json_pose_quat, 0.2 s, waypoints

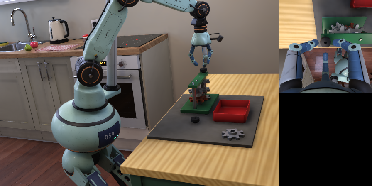R 324 398 194, 0 0 -100, -30 -95 0, 44, tips 0 -30 146, 26 15 146, -26 15 147. Base. Camera 1054 -973 587, -61 73 -31, 79 60 -12
{"arm": {"position": [0.324, 0.398, 0.194], "rotation": [0.001, -0.988, 0.151, 0.001], "gripper": 0.044, "thumb": [0.000, -0.030, 0.146], "index": [0.026, 0.015, 0.146], "middle": [-0.026, 0.015, 0.147]}, "base": [0.000, 0.000, 0.000]}

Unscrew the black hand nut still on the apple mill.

{"arm": {"position": [0.324, 0.398, 0.168], "rotation": [0.001, -0.982, 0.190, 0.001], "thumb": [0.000, -0.031, 0.146], "middle": [-0.026, 0.016, 0.147]}, "base": [-0.001, 0.000, 0.000]}
